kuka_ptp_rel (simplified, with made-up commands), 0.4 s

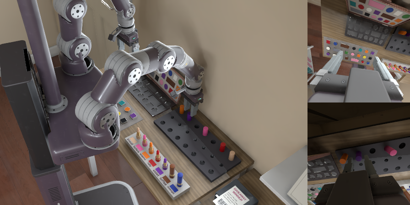R joints -25 50 43 47 0 41 9, 492 17 75, -1 0 -100, 28 -96 0, 34. L joints 20 5 18 134 0 23 0, 294 276 253, 1 0 -100, 35 -94 0, 94. Torso joints 799. Base. Camera -28 -1000 1260, 23 67 -71, 94 -33 -1

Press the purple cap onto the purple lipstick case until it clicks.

R: PTP_REL {A1 -0.12, A2 2.90, A3 -0.38, A4 -1.41, A5 0.02, A6 -1.09, A7 0.10}
